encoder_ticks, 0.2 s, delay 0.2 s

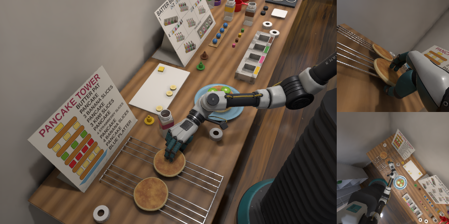R joints 20 7 75 66 -47 -65, 604 -129 895, 44 37 -82, 63 52 58, 48, tips 15 16 125, 23 78 125, 6 78 125, -10 40 66, -22 39 60. Torso joints 455. Base. Camera 658 367 1760, -5 -63 -77, -99 13 -4
2280,2126,2900,2802,1512,1314,48,15,16,125,23,78,125,6,78,125,-10,40,66,-22,39,60,455,0,0,2048

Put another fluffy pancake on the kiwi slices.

2279,2125,2909,2784,1507,1328,37,15,22,125,23,73,125,6,73,125,-10,41,66,-21,39,59,455,0,0,2048
